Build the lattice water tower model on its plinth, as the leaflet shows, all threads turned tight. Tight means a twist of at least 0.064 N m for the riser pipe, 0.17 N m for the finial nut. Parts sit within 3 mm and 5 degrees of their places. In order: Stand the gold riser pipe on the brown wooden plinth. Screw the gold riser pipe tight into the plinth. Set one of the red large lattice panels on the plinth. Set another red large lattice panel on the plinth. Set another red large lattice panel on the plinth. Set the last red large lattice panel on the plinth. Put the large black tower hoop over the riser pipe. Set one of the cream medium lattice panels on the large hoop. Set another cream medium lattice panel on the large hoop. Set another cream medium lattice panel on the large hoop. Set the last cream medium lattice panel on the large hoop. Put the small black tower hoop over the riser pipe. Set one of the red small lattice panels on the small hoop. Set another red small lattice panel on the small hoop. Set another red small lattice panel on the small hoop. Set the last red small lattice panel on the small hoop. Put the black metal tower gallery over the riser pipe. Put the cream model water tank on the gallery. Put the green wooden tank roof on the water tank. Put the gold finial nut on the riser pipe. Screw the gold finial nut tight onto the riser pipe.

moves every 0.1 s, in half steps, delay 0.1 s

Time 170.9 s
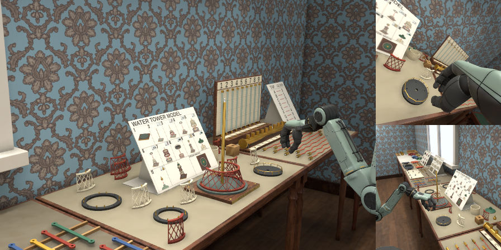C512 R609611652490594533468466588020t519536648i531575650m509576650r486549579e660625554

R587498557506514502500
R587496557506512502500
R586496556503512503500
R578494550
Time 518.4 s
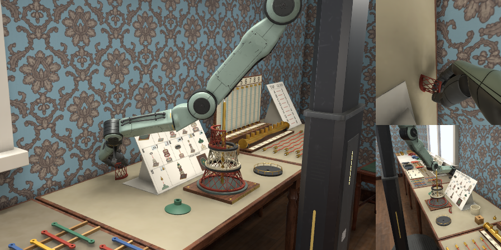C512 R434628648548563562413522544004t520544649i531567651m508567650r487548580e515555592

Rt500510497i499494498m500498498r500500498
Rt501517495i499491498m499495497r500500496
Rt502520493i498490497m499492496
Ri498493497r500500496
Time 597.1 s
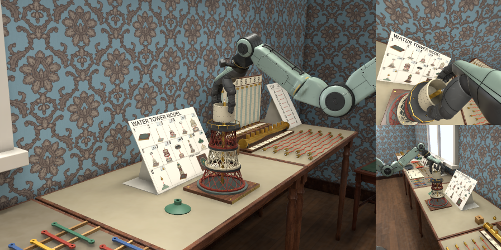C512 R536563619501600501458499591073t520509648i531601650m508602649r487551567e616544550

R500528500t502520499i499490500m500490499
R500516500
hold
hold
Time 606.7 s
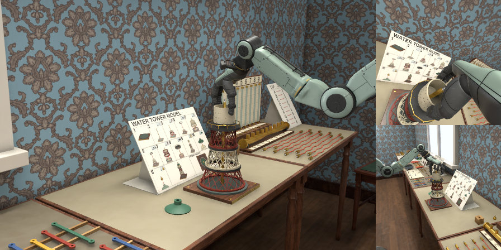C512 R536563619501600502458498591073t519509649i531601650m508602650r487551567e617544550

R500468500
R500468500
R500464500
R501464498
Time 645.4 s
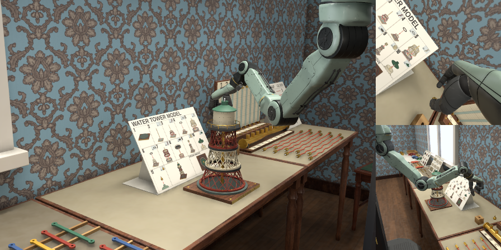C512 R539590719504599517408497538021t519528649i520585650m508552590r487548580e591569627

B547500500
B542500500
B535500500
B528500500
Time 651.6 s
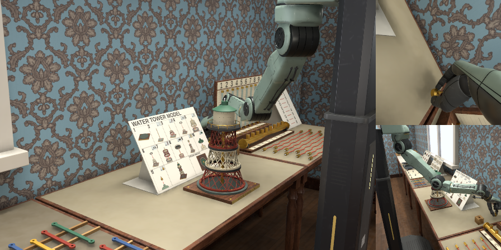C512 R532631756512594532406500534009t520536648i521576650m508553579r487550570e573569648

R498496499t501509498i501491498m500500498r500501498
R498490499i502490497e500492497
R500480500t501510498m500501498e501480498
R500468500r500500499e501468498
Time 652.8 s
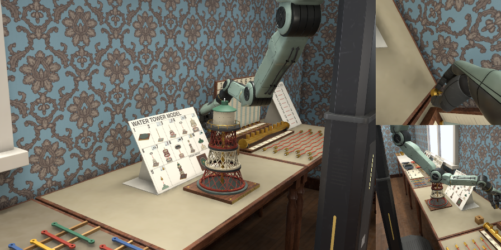C512 R532614756512594532406500534009t520536649i521575650m508554576r487551568e573552647

R500462500e500464500
R500464500e501464498
R500464500e501464498
R498464499e501464498
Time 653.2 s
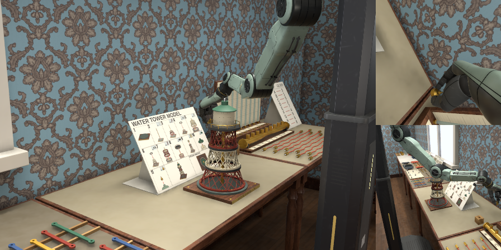C512 R532604756512594532406500534009t520536649i521575650m508554576r487551568e573544647

R500464500e500464500
R500466500e501464498
R500464500e501464498
R500464500e501464498
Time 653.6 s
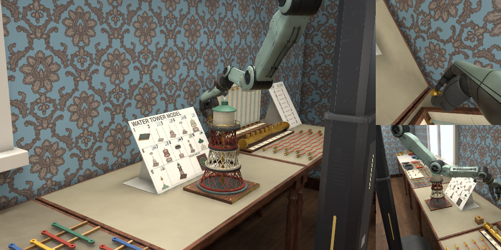C512 R532597756512594532406500534009t520536649i521575650m508554576r487551568e573536647

R500464500e501464498
R500464500e501464498
R500464500e501464498
R500464500e501464498
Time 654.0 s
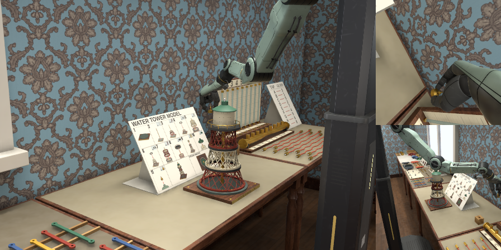C512 R532589756512594532406500534009t520536649i521575650m508554576r487551568e573528647

R498468499e501464498
R498476499e500464500
R500488500e500476500
hold
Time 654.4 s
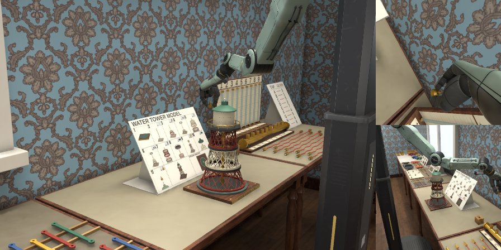C512 R532582756512594532406500534009t520536649i521575650m508554576r487551568e573520647

hold
hold
hold
hold
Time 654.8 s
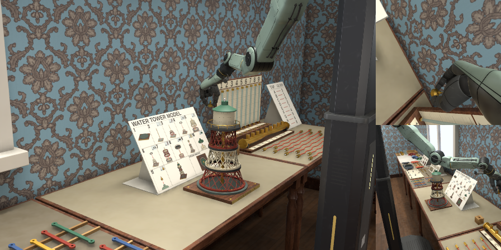C512 R532582756512594532406500534009t520536649i521575650m508554576r487551568e573519648

B497500500
Rt502510497 B488500500
B475500500
R507494495502498501500 B464500500
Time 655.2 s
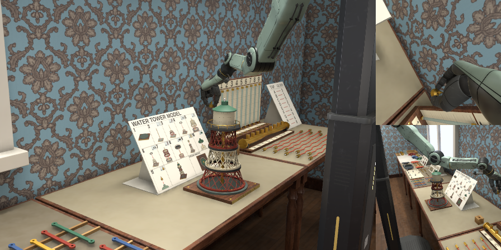C512 R534582754512594532406501534009t520537648i521575650m508554576r487551568e575519646

B456500500
B450500499
B446500499
R497500500 B447500500
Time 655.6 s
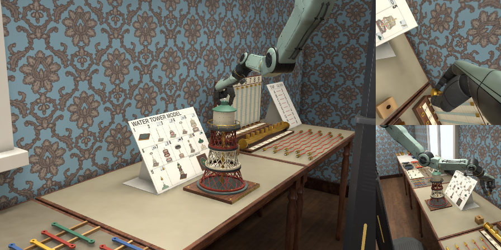C512 R552581741511594532406500534009t521537648i521575650m508554576r487551568e590519635

B450500500
B456500500
B464500500
B475500500
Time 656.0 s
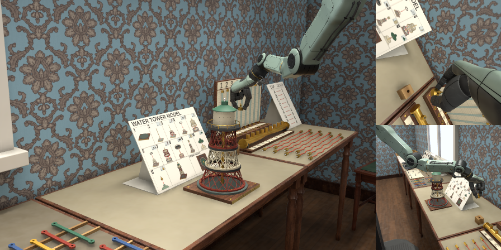C512 R567581730511594532406500534009t521537648i521575650m508554576r487551568e608519622

B487500500
hold
hold
hold
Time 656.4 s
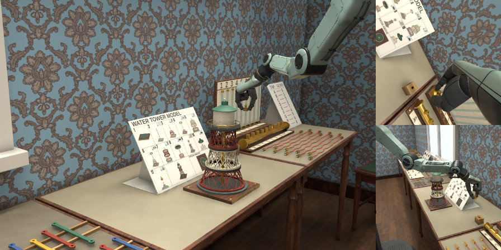C512 R573581726511594533406499534009t521537648i521575650m508554576r487551568e614519618

hold
hold
hold
hold
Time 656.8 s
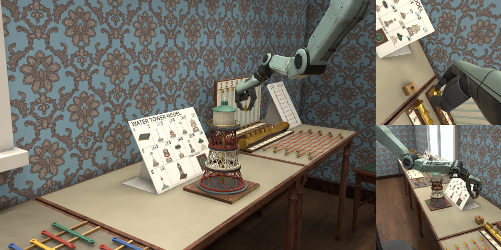C512 R573581726511594532406500534009t521537648i521575650m508554576r487551568e614519618

R497500497
R493496484
R484490466
R474484446
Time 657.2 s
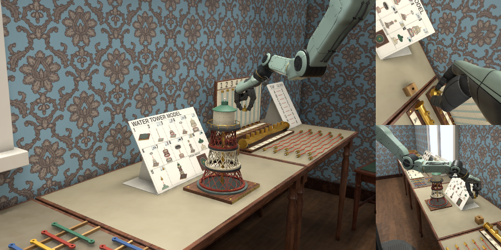C512 R571581724511594532406500534009t521537648i521575650m508554576r487551568e614521616

R467478430
R464474420
R465470416
R466466411498502499500
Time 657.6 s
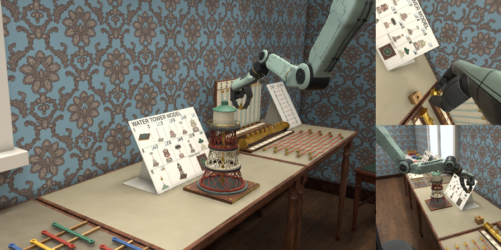C512 R564576708511594533406499534009t521537648i521575650m508554576r487551568e612531604

R466462408
R466462408498502499500
R467462410
R469462408
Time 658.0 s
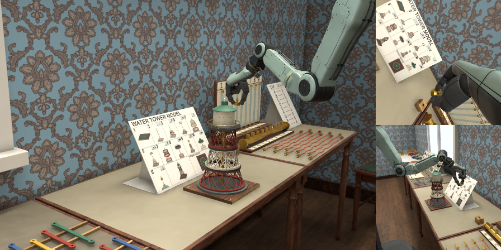C512 R557567688512594533406500535009t521537648i521575650m508554576r487551568e611539589

R469460408498502499500
R470460409
R471462408
R470464407498502499500
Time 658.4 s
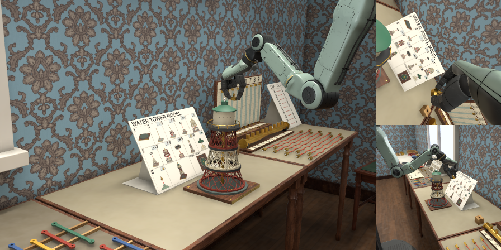C512 R550558667513593533407500536009t521537648i521575650m508554576r487551568e611544578

R470464407
R470464407
R471468405
R470472404
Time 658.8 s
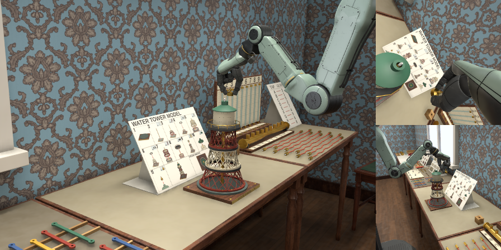C512 R544550646513593533407500537009t521537648i521575650m508554576r487551568e610546569

R470476404497502497500
R471480412
R473486422t500510498
R478494441
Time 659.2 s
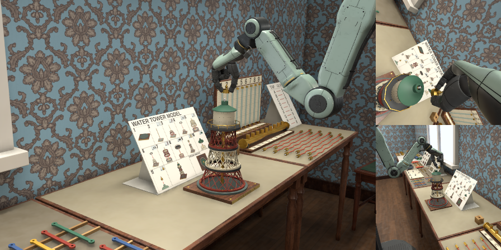C512 R538545626514593532408501538009t521537648i521575650m508554576r487551568e609548562

R484502459
R491512480
R497520495
R500516500
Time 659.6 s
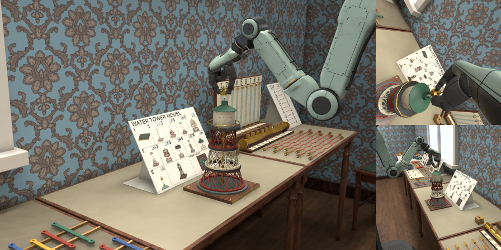C512 R535547619515594532408502538009t520537649i521575650m508554576r487551568e609548558

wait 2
R500500500
hold
R504500501
R509500502498500499500
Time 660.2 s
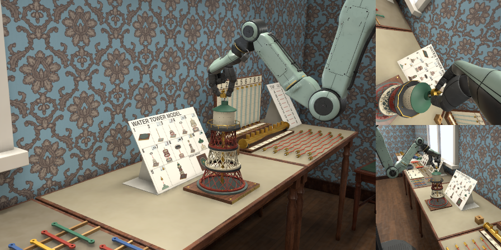C512 R535548619515594532407502538009t520537649i521575650m508554576r487551568e611548557

hold
R502498501
hold
hold
R500502500501500496500
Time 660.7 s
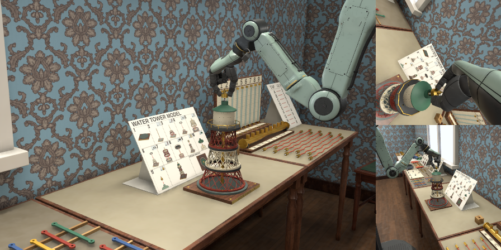C512 R536548619515594531408502538009t520537649i521575650m508554576r487551568e611548558

R500504500
R500508500500500497500
R503510500
R503512500
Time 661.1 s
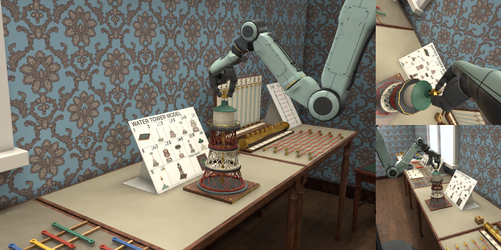C512 R536549619517593531408505538009t520537649i521575650m508554576r487551568e610548558

R500510500
R500506500
hold
hold
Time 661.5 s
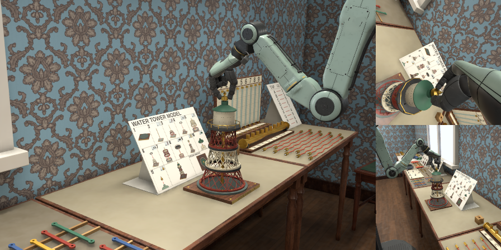C512 R536551619517593531408505538009t520537649i521575650m508554576r487551568e611549557

R500500500
hold
hold
hold
R500500500
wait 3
Ri501491498
Rt500504499i500496499
Rt500499500i500499500
Ri500501500
Rt500499500
Ri500501500
Rt500499500i500501500
Rt500494500i499505500m500500501r500499501
Rt500493500i499507500m500498505r500498506
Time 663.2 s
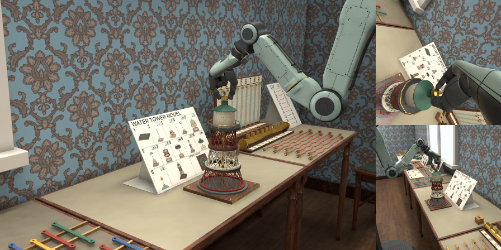C512 R536551619518593531408505538012t520535649i521578650m508554576r487551568e611549557

Rt500495500i499505500m500500507
Rm500500507r500499507
Rm499499507r500499506
Rr500499505
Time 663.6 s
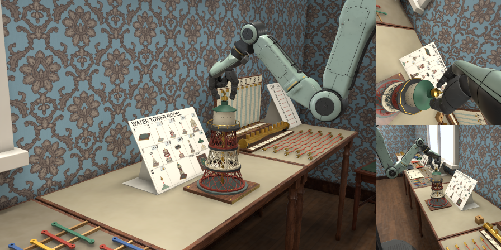C512 R536551619518593531408505538021t520529649i520584650m508554583r487549574e611549557

R502500501496500502500m500499504
R500502503493500505500m500500503
R502502504489500507500r500500501
R502502504482500509500
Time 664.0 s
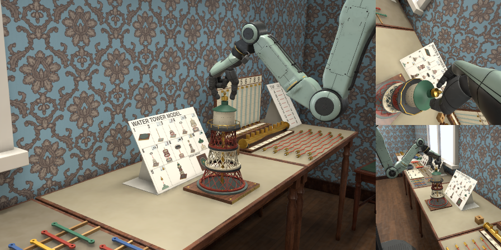C512 R536551619516594529408504538020t520528649i520584650m508552589r487548579e612549557

R502500504478500511500
R502500504477500512500
R503500505478500511500
R503502505480502512500
